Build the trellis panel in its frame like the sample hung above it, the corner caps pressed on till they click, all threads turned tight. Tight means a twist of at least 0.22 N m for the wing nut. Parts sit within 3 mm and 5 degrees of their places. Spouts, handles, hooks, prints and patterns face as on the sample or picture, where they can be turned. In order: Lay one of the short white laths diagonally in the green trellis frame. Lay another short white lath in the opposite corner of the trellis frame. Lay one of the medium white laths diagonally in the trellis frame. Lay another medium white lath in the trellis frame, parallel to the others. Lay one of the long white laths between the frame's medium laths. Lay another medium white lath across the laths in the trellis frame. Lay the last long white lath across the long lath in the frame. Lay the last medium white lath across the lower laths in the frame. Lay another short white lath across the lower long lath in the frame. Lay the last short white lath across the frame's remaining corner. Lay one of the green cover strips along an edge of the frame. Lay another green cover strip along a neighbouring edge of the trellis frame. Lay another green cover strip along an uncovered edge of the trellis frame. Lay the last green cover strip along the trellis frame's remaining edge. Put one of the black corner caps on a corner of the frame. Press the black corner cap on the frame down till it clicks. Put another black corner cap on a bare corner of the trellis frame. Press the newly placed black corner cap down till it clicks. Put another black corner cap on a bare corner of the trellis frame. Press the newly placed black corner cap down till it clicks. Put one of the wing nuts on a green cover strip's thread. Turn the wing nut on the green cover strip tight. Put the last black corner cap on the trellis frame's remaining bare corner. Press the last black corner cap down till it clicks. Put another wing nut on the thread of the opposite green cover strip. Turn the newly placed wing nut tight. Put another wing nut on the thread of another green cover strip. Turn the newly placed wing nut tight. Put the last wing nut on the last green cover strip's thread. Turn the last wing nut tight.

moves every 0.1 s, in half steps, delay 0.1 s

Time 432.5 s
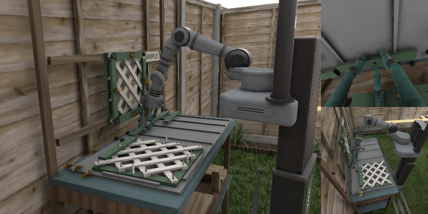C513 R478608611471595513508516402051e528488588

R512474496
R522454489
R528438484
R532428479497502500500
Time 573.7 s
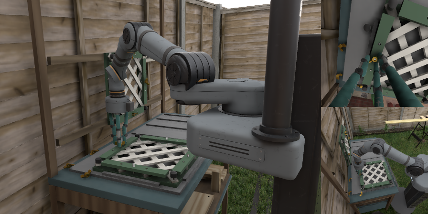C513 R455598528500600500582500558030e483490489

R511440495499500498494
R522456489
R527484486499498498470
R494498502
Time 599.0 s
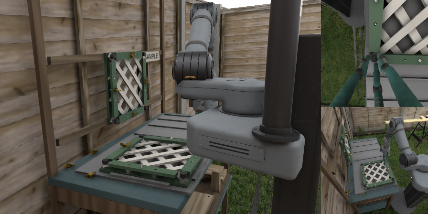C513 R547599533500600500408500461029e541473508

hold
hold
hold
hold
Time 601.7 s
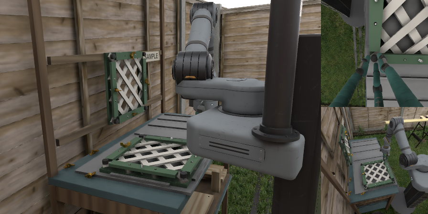C513 R547599533500600500408500461028e541473508

R499470498
R500472500
R500482500
R500492500
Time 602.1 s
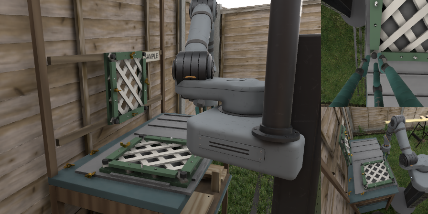C513 R547593533500600500408500461028e540468504

R500498500
hold
hold
B499503503
B496513513
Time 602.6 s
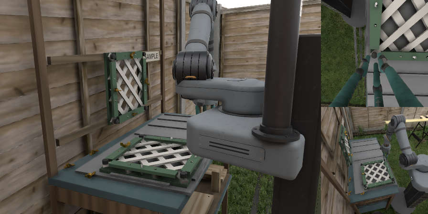C513 R547592533500600500408500461028e539468504

B494527526
B492540538
B490550547
B490557553
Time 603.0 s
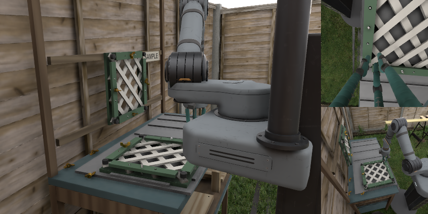C513 R532592518500600500412500453028e530468492

B492559555
B496556553
B499549546
B500538536
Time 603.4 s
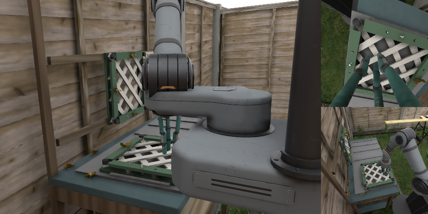C513 R505592487500600500420500439028e507468461

B500525525
B500511512
hold
hold
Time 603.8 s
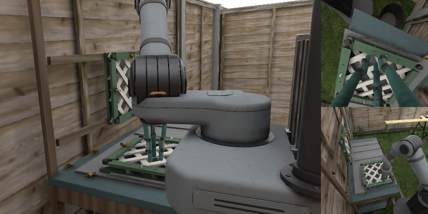C513 R495592475500600501425501434028e497468445

hold
hold
hold
hold
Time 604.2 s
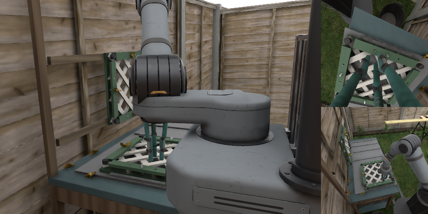C513 R495592476500600500424500435028e497468446

hold
hold
hold
R490500507504508502500
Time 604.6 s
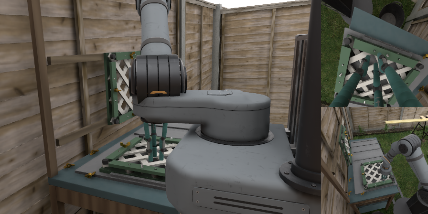C513 R495592476500600500424500435028e497468446

R479500518507518507500
R469502525511524512500
R465502530514528512500
R462500530515530514500
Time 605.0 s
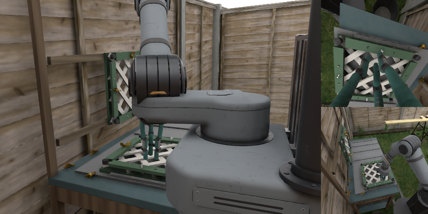C513 R490593480495600507416499446028e496468445

R461500531515532517500
R462500533513532518500
R462500533511530519500
R462500533511530519500
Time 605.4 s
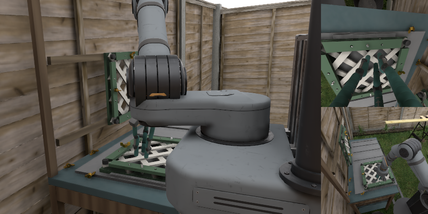C513 R482593487486597519406493468028e495470442

R461500531511530519500
R459498532510530520500
R459498532511528522500
R462500533509528523500
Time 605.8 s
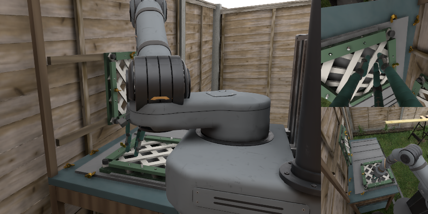C513 R472593495477592531403478491028e494478436

R462500530509528523500
R461500531508528524500
R461500531508528524497
R462498533509526526500
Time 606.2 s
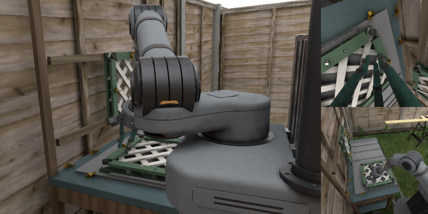C513 R464593502469585542408461510026e493486432

R461498531507526527500
R461498531506526528500
R459500532506524528500
R462500533504524529500
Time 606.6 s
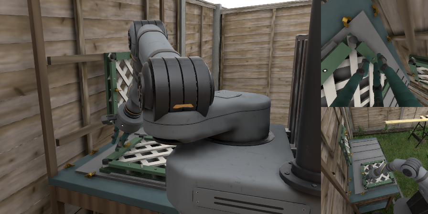C513 R456593508462577551420445524025e493494429

R461498531504524529500
R461498531504522529500
R461500531504520532500
R462500533504520532500
